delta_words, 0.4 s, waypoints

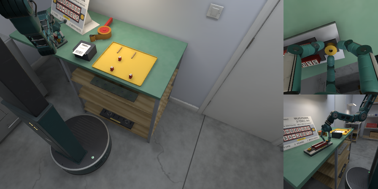R -580 894 1089, 0 100 1, 12 1 -99, 34, tips 0 -25 152, 22 12 153, -23 13 153. Base. Camera 1836, 4 82 56, 100 -5 0

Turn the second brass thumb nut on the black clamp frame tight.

R right 1 down 1 near 1 tipaway 0 close 25t500509498i488493496m511493496 B500500500
